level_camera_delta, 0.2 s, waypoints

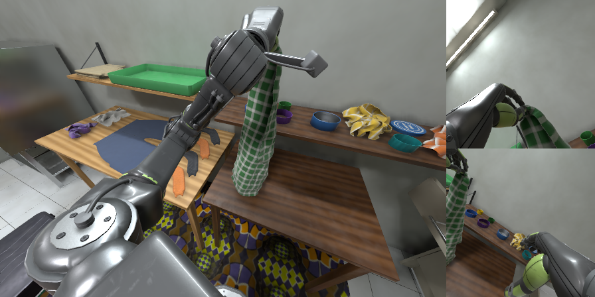R 383 112 143, 4 91 42, 31 -41 86, 90, tips 15 -6 124, 21 99 125, 4 99 125, -13 100 122, -28 98 106. L 116 47 442, 31 47 82, -18 88 -44, 0, tips 21 -55 120, 20 -69 125, 4 -43 122, -13 -54 121, -28 -56 109. Base. Head 38 40. Camera 1445, 0 64 76, 100 0 0

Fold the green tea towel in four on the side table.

R501500500500500500501t501499500m500500500r500499500l500501500 L516500490t498482489i500516496m501502498r500500500 B500514503 E500500
